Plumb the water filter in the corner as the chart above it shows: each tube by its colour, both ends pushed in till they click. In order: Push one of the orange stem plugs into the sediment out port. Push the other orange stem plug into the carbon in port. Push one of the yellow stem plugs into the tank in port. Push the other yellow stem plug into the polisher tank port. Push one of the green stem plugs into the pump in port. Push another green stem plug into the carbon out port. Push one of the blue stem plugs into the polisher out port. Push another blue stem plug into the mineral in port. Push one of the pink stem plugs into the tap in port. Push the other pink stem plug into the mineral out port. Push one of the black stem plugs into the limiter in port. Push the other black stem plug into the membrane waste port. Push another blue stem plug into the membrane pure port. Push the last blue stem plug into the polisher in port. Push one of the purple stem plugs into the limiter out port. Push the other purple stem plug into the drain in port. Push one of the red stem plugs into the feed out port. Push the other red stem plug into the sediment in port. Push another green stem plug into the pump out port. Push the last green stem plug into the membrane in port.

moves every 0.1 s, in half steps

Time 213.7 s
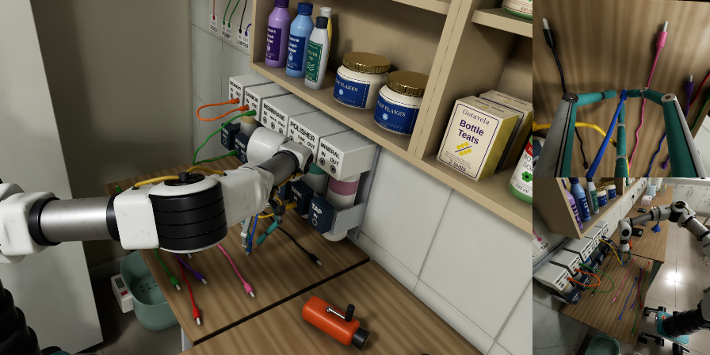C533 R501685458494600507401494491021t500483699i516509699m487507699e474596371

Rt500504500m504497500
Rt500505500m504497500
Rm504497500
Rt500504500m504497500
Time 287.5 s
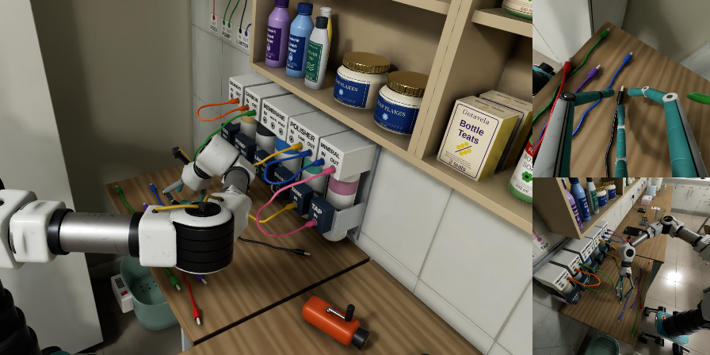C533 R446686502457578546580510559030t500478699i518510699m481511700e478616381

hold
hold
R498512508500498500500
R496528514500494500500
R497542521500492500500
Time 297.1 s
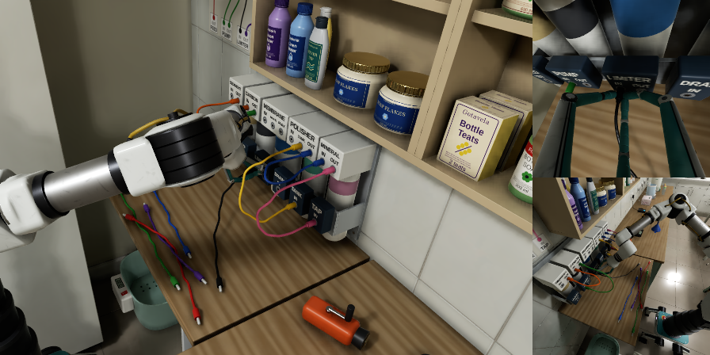C533 R499670516537572559529551419011t500483697i509505697m501508694e470582391

Rt500499500i501501500m498501500
Rt500499500i501501500m498501500
hold
Rm499500500
Ri502502500m497500501
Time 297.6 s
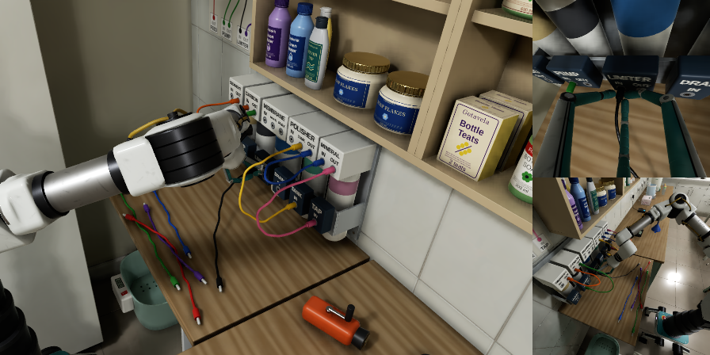C533 R498670516537572559529551419015t500481698i511506697m498509694e470582391

R496498500i504503500m492501502
R491494495t500501500
R480484482t500500501i503502501m492501502
R469470466500502500500t500498502i503501502m493501503
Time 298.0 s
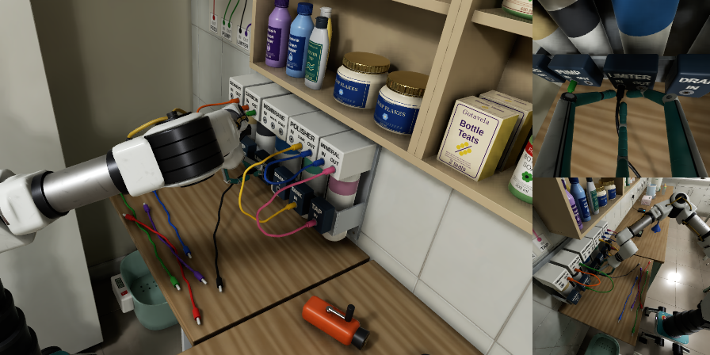C533 R497669514537572559529551419022t500481698i515510698m489510697e470581390

R444466449496510507500m493501502
R420468438490520513500i502501501m495500502e481456473
R406474434485530519500t500499500e475446488
R403478435481536521500m498500501
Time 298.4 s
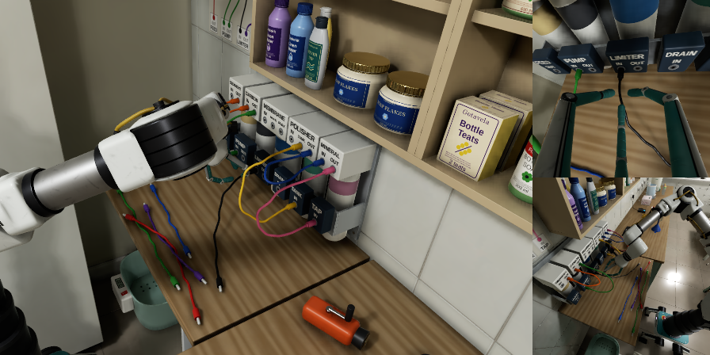C533 R486664505538577552517549415029t500479700i518511700m482511699e467575386

R408480440481540521500
R413482443481542521500
R418482446481542521500
R421482450480542519500e472460528
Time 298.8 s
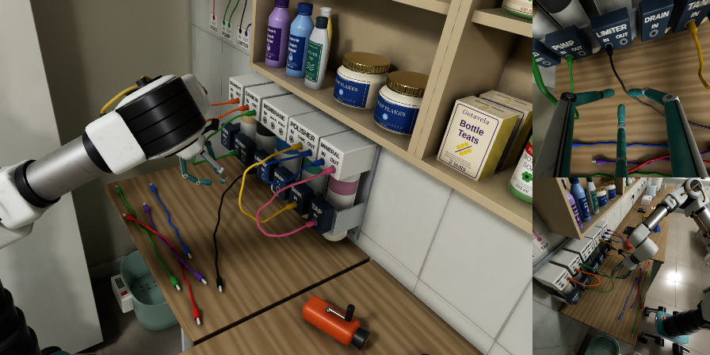C533 R472662494538585535491541409029t500479700i518511700m482511700e463567388

R426484453481544517500e469460533
R430484453480544514500
R439488453480546514500
R451492453481546512500
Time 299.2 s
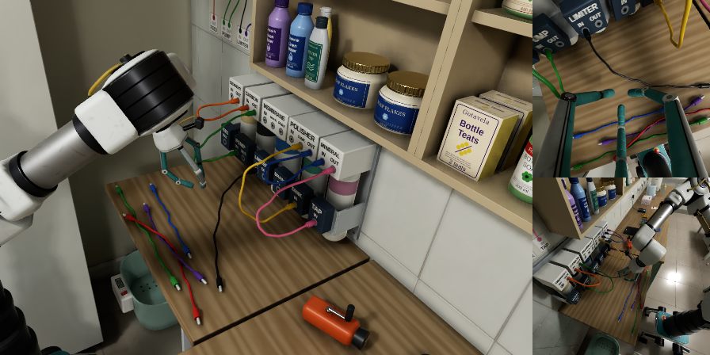C533 R462661486537591517467531411029t500479700i518511700m482511700e458561394

R467498453480546511500
R480502451481546510500
R494506450480546507500
R508512447481546505500
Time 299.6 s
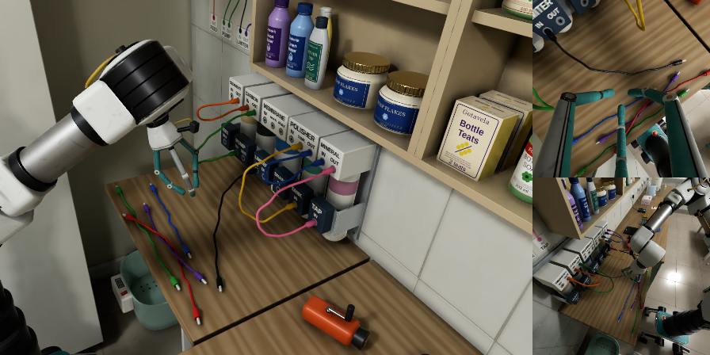C533 R459662477535594499444520420029t500479700i518511700m482511700e456559398

R522516446480546502500
R532522445478546501500
R542522443479546500500e524534511
R543524442478546499500e535550507
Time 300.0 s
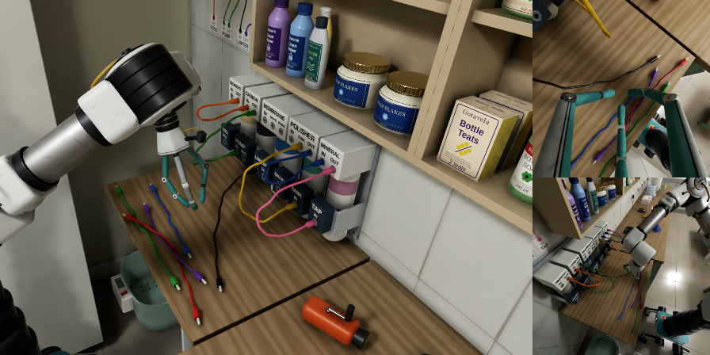C533 R464665467531593480425511435029t500479700i518511700m482511700e456561401

R547526439479546497500e540558502
R548528437478546494500e534552506
R549528436477544491500e529548505
R551530432475544490500e531554502
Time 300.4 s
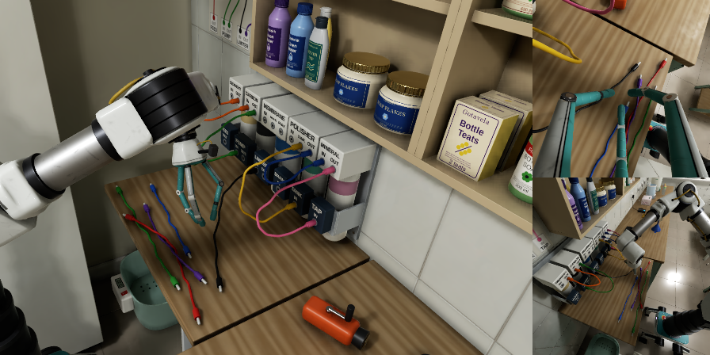C533 R471670455526589462411506454029t500479700i518511700m482511700e462569401

R553532429476542489500e531554499
R555538425476542489500e527550497
R549548427476540486500e520544509
R542560432478538485500
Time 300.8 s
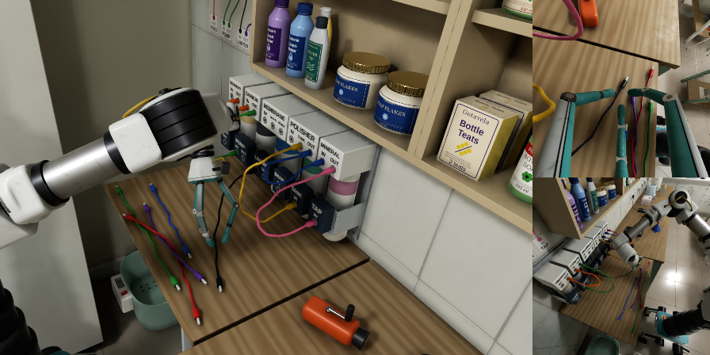C533 R480676443520582446403507475029t500479700i518511700m482511700e466576401

R528564443482530487500
R518558457
R507542472493508496500
R501524487e513528494
